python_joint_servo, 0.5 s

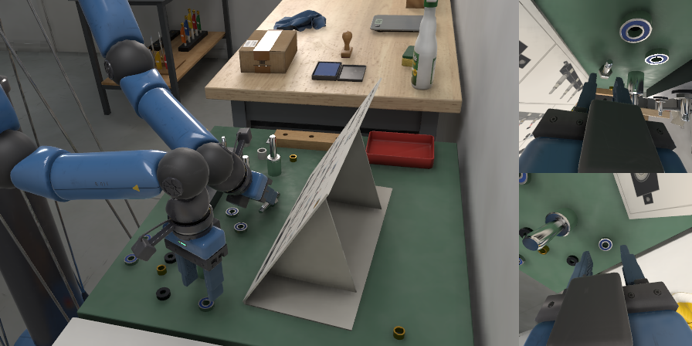R joints 3 4 95 0 -99 -69, 462 -238 55, 0 0 -100, 91 -42 -1, 50. L joints -40 25 53 -40 -95 -66, 501 44 46, 22 65 -73, -95 32 0, 30. Torso joints 761. Base. Camera 744 -810 669, -23 81 -54, 97 24 -7
right.servo_j([0.060, 0.075, 1.650, 0.004, -1.730, -1.199])
right.gripper.move(0.050)
left.servo_j([-0.703, 0.436, 0.921, -0.692, -1.666, -1.146])
left.gripper.move(0.030)
torso.move(0.761)
base.move(0.000, 0.000, 0.000)

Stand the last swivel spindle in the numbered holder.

right.servo_j([0.061, 0.076, 1.648, 0.004, -1.729, -1.199])
left.servo_j([-0.701, 0.470, 0.781, -0.686, -1.571, -1.082])
left.gripper.move(0.000)
